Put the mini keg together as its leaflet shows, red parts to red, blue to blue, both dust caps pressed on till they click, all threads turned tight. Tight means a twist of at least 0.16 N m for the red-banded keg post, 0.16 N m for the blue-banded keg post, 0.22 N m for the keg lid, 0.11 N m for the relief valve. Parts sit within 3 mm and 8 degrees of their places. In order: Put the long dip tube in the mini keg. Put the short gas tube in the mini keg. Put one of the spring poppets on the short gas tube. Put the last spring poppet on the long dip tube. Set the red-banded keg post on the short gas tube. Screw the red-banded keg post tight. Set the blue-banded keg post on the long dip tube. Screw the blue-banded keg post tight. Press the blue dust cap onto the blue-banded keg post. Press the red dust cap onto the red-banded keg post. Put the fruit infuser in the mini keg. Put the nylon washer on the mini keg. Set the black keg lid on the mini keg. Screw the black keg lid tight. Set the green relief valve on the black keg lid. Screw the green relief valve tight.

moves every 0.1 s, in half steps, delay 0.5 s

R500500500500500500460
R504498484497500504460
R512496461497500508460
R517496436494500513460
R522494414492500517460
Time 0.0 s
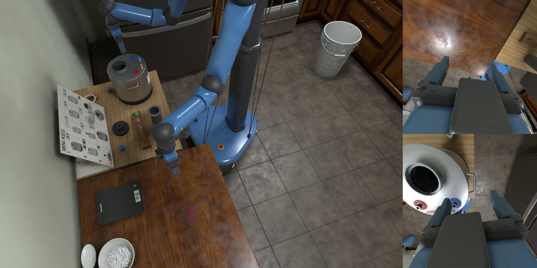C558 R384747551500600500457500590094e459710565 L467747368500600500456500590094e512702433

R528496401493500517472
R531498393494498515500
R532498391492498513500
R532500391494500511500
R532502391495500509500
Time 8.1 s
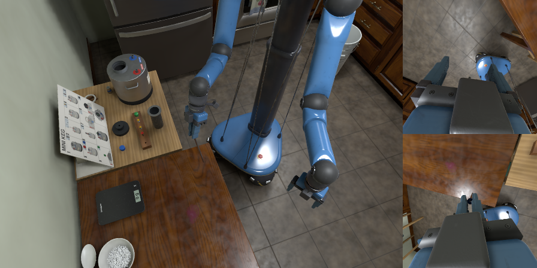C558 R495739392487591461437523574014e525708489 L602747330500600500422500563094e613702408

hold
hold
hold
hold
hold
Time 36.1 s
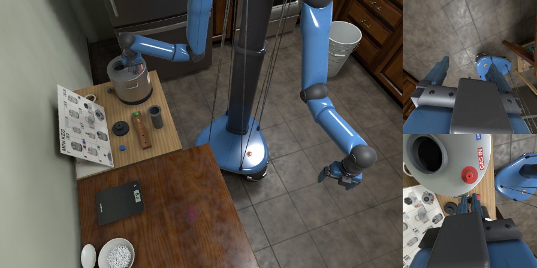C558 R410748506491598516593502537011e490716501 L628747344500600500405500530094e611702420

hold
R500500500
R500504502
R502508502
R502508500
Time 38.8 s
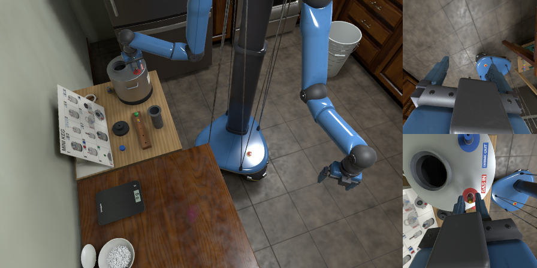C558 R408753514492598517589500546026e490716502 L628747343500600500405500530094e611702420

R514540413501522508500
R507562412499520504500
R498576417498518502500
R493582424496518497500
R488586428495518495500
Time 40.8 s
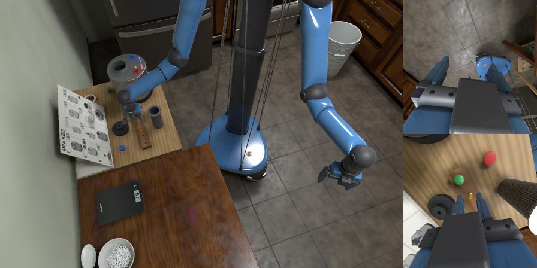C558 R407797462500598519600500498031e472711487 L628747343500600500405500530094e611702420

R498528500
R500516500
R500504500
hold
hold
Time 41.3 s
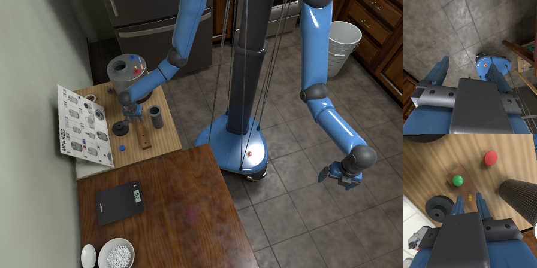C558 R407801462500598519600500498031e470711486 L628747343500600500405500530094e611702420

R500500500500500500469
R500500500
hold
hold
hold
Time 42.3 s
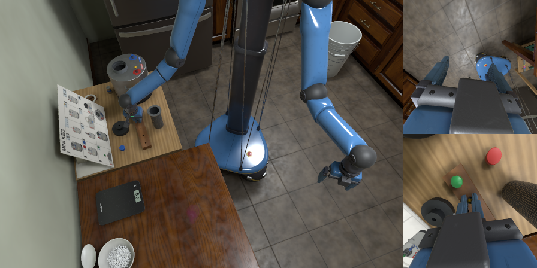C558 R407804462500598519600500498012e469710485 L628747343500600500405500530094e611702420

R499444504
R500424514
R496410526498500498500
R494402540496500497500
R495400552
R493402562498500502500
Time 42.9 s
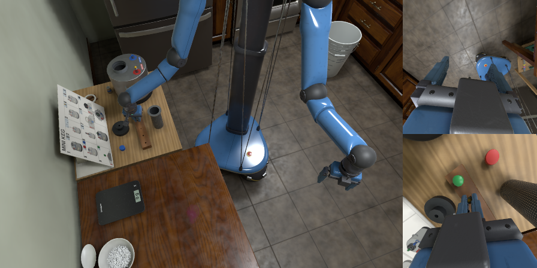C558 R407797462500598519600500498011e473712488 L628747343500600500405500530094e611702420

R490406567501500506500
R492408572505500511500
R491410577508500515500
R492416586510500516500
R491428594510500516500
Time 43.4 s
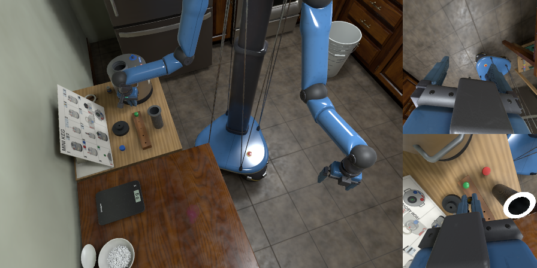C558 R405771473500599515600501499011e480714494 L628747343500600500405500530094e611702420

R489442602510500512500
R488458609
R490476614502500498500
R489490616501500492500
R490502614498502488500
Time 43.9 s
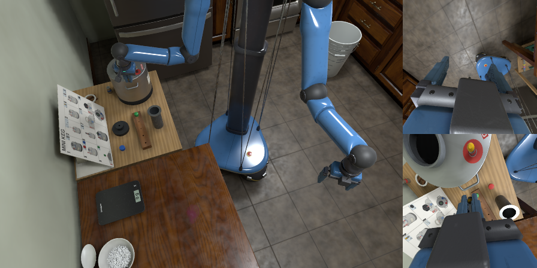C558 R403748495486597521599514499011e485715499 L628747343500600500405500530094e611702420

R491512604496502485500
R493520590496502485500
R496524570498502488500
R497526548499500490500
R498520528499500494500
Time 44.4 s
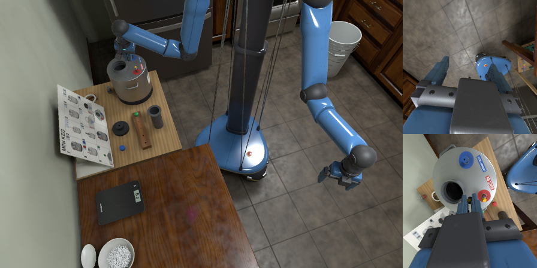C558 R400742526490597522599511499011e480715504 L628747343500600500405500530094e611702420

hold
hold
hold
hold
R500502502
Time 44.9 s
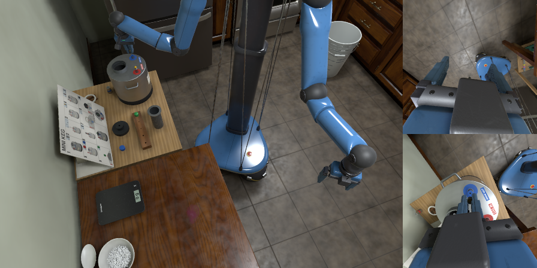C558 R399748543500598519600500498011e472712509 L628747344500600500405500530094e611702420

R500506502
R502508500
R502510500
R500510500
R500508500
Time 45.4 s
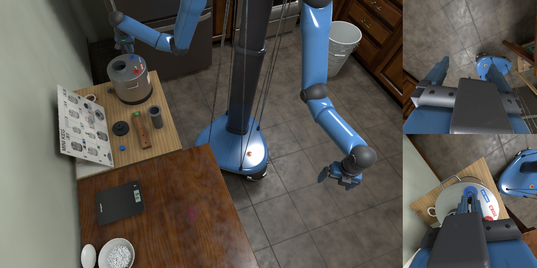C558 R399748543500598519600500498011e472712509 L628747343500600500405500530094e611702420

R502508500
R502510500
R500510500
R498508500
R500506500
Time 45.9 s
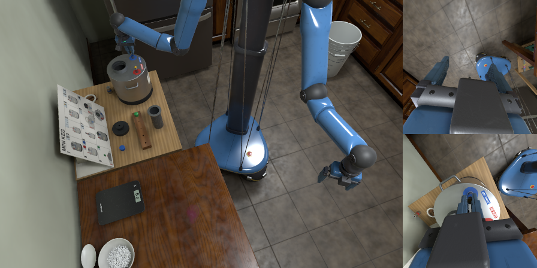C558 R399751543500598519600500498011e473713509 L628747343500600500405500530094e611702420

hold
hold
hold
R500500500500500498515
hold
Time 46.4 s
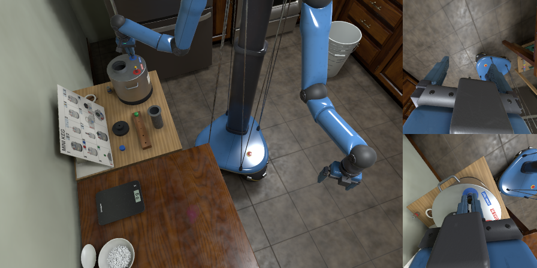C558 R399753543500598519600500498011e474713509 L628747343500600500405500530094e611702420

hold
hold
hold
hold
R500488500
R500470500
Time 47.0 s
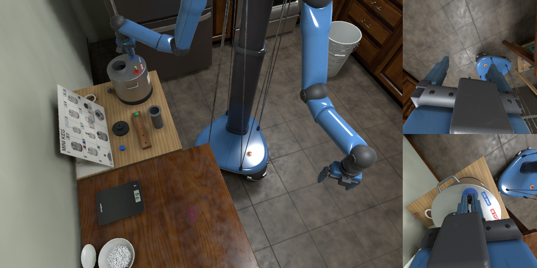C558 R399754543501598519600499498013e473713509 L628747343500600500405500530094e611702420

R495458495500494502500
R486454486497484504500
R469460465493466505515
R444470439489442508500
R430484421488430510500
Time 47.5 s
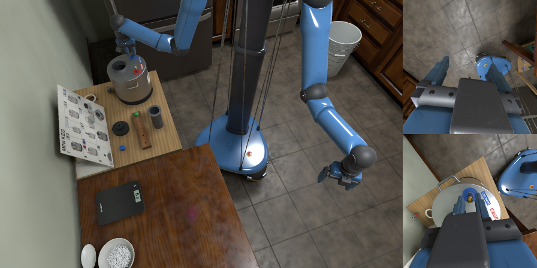C558 R399751543501598519600499498026e473712509 L628747343500600500405500530094e611702420

R428496413492428513500
R426504409498432514500
R428510409500438512500
R428512411501442510500
R426514413502442512500
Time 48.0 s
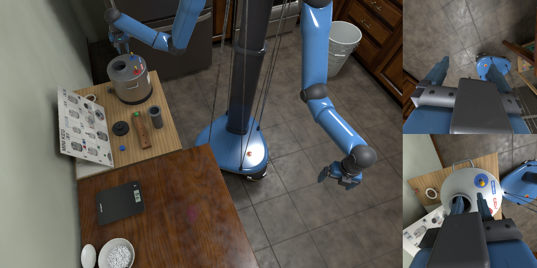C558 R388741530489599510592507537041e468711508 L628747344500600500405500530094e611702420

R426514413504442515500
R425514417504442517500
R430514423502446516500
R437514434502452516500
R451516450502462514500
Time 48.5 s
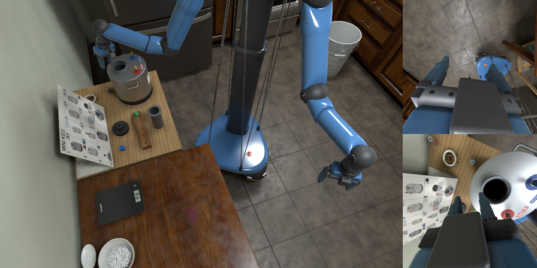C558 R368744505475597499554515583041e460708503 L628747343500600500405500530094e611702420

R466520469501474510500
R482518481501486506500
R493510493499494504500
hold
hold
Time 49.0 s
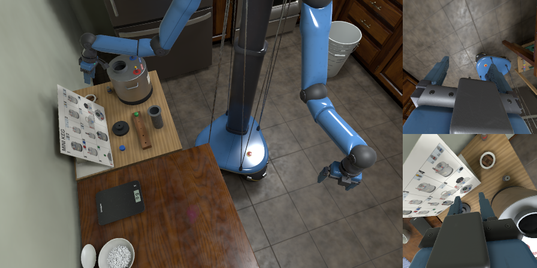C558 R350748486465593488508516598041e450703498 L628747343500600500405500530094e611702420

hold
B499499500
B496497502
B492494504
B487491506
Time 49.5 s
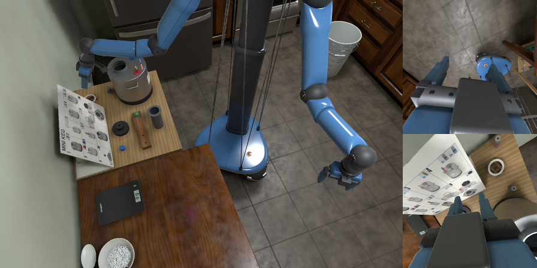C558 R348751483463592485500516599041e449702498 L628747343500600500405500530094e611702420

R499500506500500500500 B483488507
B479485509
B476482511
B472480513
B469478514
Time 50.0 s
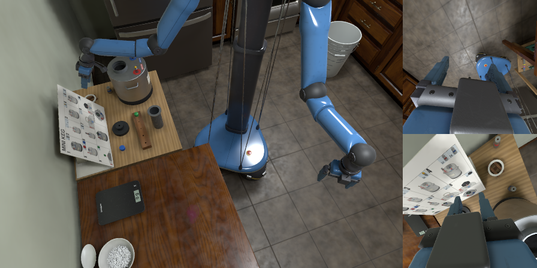C558 R347751484463592485499516599041e448702501 L629748347500600500404500529094e611702425

B466475515
B463473517
B461471518
B459470518
B457469519
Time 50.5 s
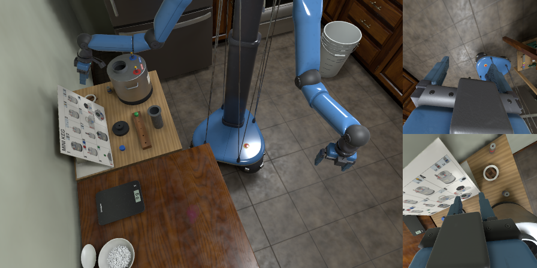C558 R342751492464592483495516599041e443702513 L630747368500600500403500525094e609702444

B456468520
B456467520
B456467520
B455467521
B455467520
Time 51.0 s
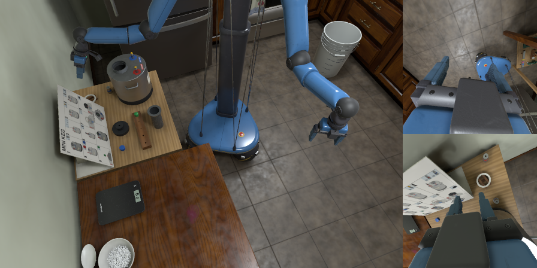C558 R335751503465592481488516598041e433702530 L630747399500600500402500518094e604702474

B457468519
B458469519
B459470519
B462472517
B465474516
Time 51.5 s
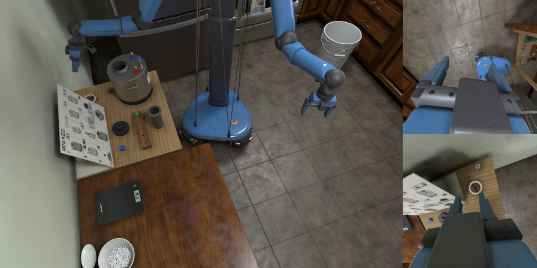C558 R325751515467592478480516597041e421702550 L627747434500600500401500510094e595702507

B467476515
B469478514
B473480512
B477483511
B481486509
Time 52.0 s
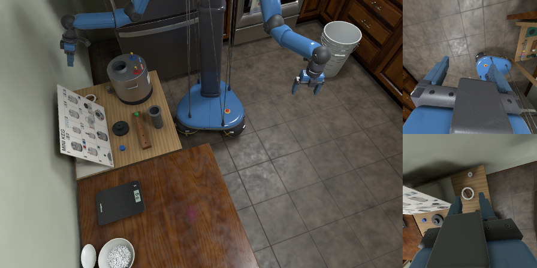C558 R315751525468592476474516595041e409702566 L623747465500600500400500504094e586702535

B485489507
B489492505
B493495503
R502498498
hold
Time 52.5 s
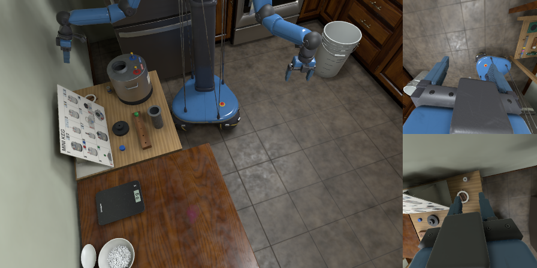C558 R309751531470592474469516594041e401702576 L619747485500600500400500499094e579702553

hold
hold
hold
hold
hold
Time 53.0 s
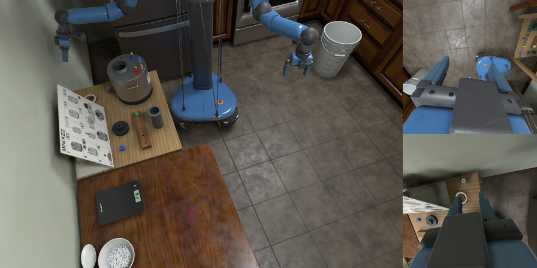C558 R307751532470592474468516594041e399702578 L618747490500600500400500498094e577702557

R500506500e500506500 L500506500e500506500
R500516500e500516500 L500518500e500516500
R500528500e500530500 L500528500e500530500
R500536500e500538500 L500538500e500538500
R500546500e500542500 L500546500e500542500
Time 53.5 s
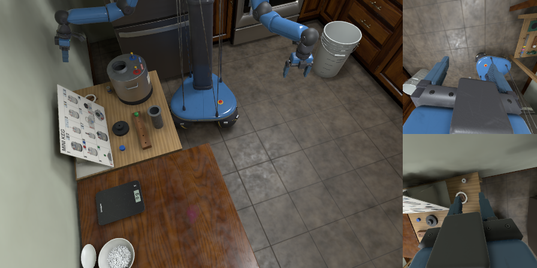C558 R308751532470592474469516594041e399702578 L618747489500600500400500498094e577702557

R500552500e500542500 L500550500e500542502
R500546500e500542500 L500546500e500542500
R500542500e500542500 L500542500e500542500
R500542500e500542500 L500542500e500542500
R502542500e500542500 L500542500e500542502
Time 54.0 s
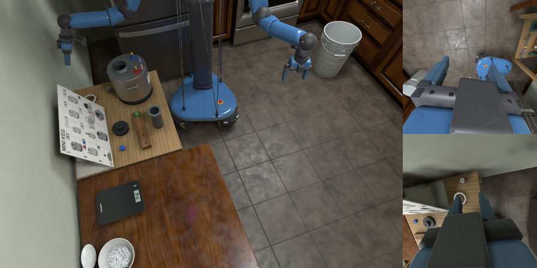C558 R308760532470592474469516594041e399710578 L618756489500600500400500498094e577710557

R500538500e500542500 L500538502e500540500
R500538500e500540500 L500538502e500540500
R500538502e500540500 L500538500e500540500
R500540502e500540500 L500540500e500540500
R500538500e500540500 L500538500e500540500
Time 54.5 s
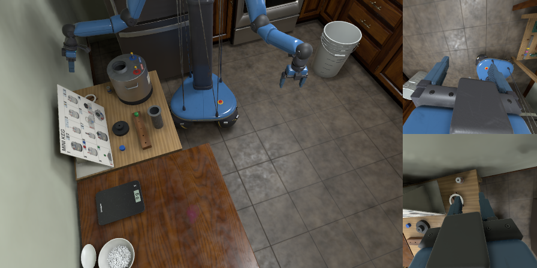C558 R308772531470592474468516594041e399722578 L618769489500600500400500498094e577721557

R500538500e500540500 L500538500e500540500
R500538500e500540500 L502538500e500540500
R500538500e500540500 L502538500e500540500
R500538500e500540500 L500540500e500540500
R500534500e500540500 L500536500e500540500
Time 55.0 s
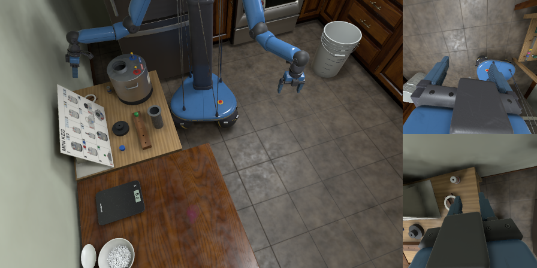C558 R308783532470592474469516594041e399733578 L618780489500600500400500498094e577733557

R500526500e500538500 L500524500e500538498
R500514500e500524500 L500512500e500522498
hold
hold
hold
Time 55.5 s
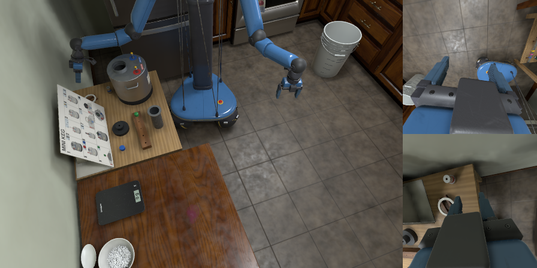C558 R308794532470592474468516594041e399744578 L618791489500600500400500498094e577744557

hold
R492498485499484508500
R482496467500468516500
R475494446503456523500
R471494431505450525500
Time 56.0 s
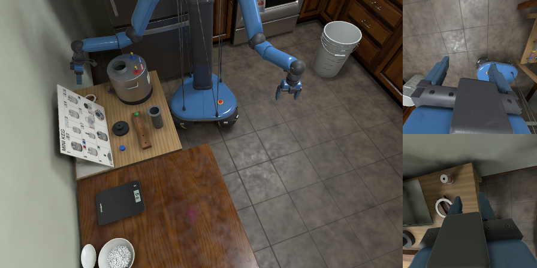C558 R308796531470592474468516594041e399747578 L618792489500600500400500498094e577747557

R470494427505456523500
R471498435502468516500
R479508452500480512500
R486514472499490508500
R494510487499496504500
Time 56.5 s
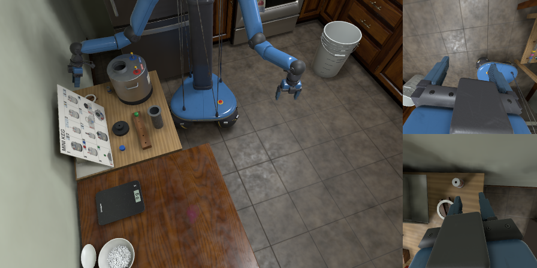C558 R303795520466587465439508579041e395744575 L618792489500600500400500498094e577747557

hold
R500500500
hold
R500504500
R500514500
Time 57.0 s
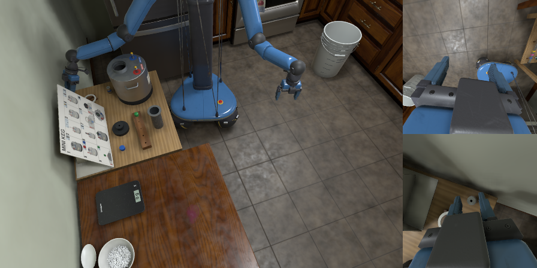C558 R297797509463584460426500567041e390738569 L618792489500600500400500498094e577747557

R500524500
R500528500
R500530502
R500528502
R500522502
hold
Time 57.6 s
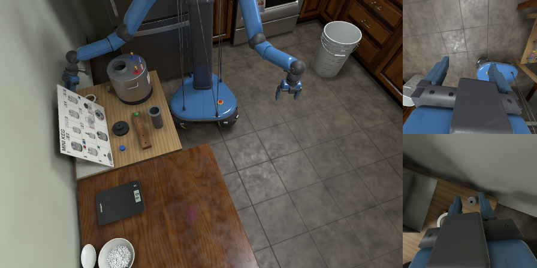C558 R297799509463584460426500567041e389737569 L618792489500600500400500498094e577747557

R500502500
hold
hold
R500500500500500498460
hold
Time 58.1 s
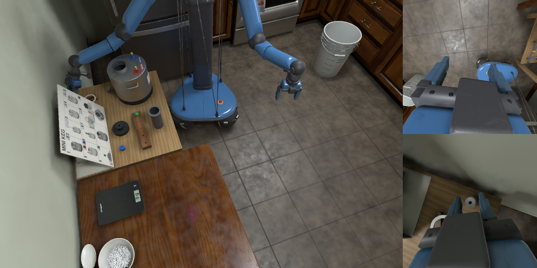C558 R297806509463584460426500567041e388736568 L618792489500600500400500498094e577747557

hold
hold
hold
hold
R502496500
R504476501
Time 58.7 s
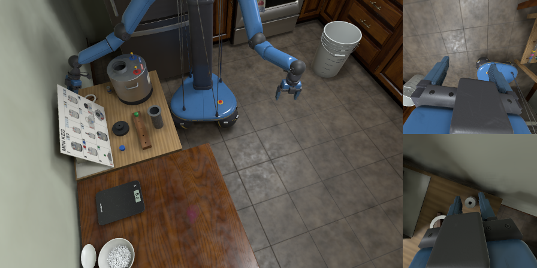C558 R297806509464584460426500567041e387735568 L618792489500600500400500498094e577747557

R508452499500498498500
R525430495503498492500
R542416492504498486500
R555408486505498482500
R561404481507496483500
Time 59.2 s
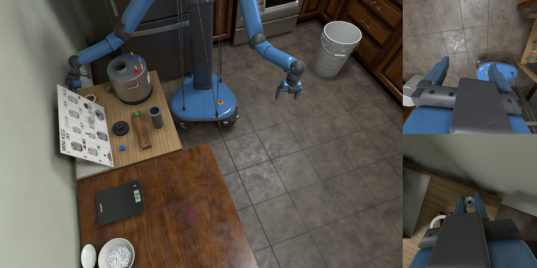C558 R298805509464584460426500567022e388736568 L618792489500600500400500498094e577747557

R564406477508496483500
R566408473507498481500
R565408467507498483500
R563408458506498487500
R560412448503498490500
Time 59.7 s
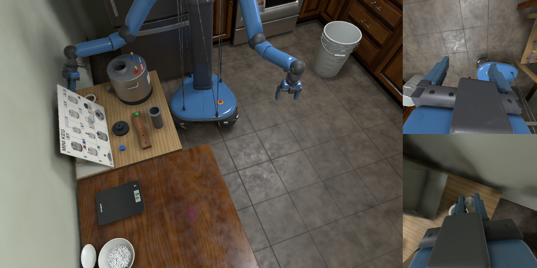C558 R308784507473589462425506566022e393740568 L618792489500600500400500498094e577747557

R557418438503498492500
R557426427502498498500
R556432421499500504500
R558442417497502508500
R561450416497502510500
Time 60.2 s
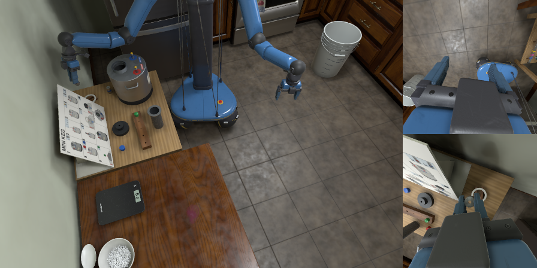C558 R325759498486593467425512565022e393735559 L618792489500600500400500498094e577747557

R568458419496500512500
R576462422494500513500
R581470427494502513500
R587474432494502513500
R590480436492502513500
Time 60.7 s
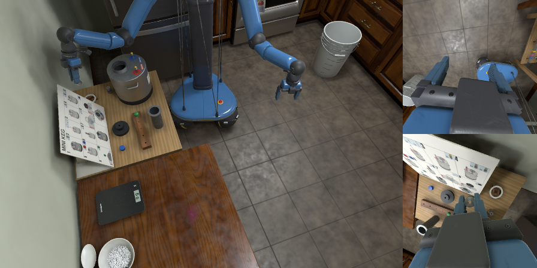C558 R341741477484593467425510565022e397728544 L618792489500600500400500498094e577747557

R591486442492502511500
R584490451495500509500
R570496460495500509500
R551508471497500508500
R535514481497500504500
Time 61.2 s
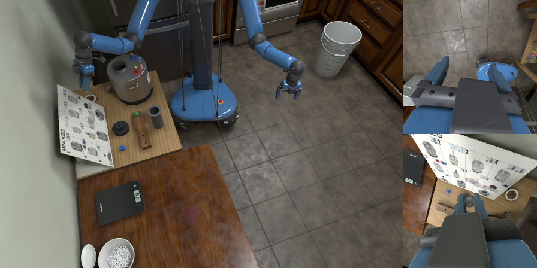C558 R364732457472589463425504566022e412728534 L618792489500600500400500498094e577747557

R518510490
hold
R500500502500500500500
R500498502
hold
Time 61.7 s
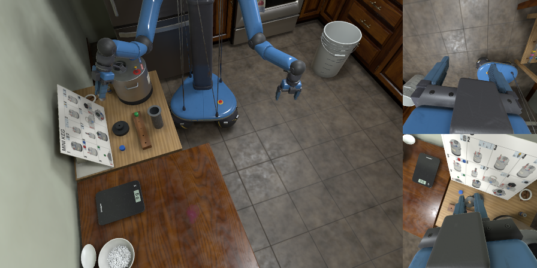C558 R383732445464584460425500566022e423729531 L618792489500600500400500498094e577747557

R500498500 B498504498
B495510493
B491517488
B488524484
B484530480
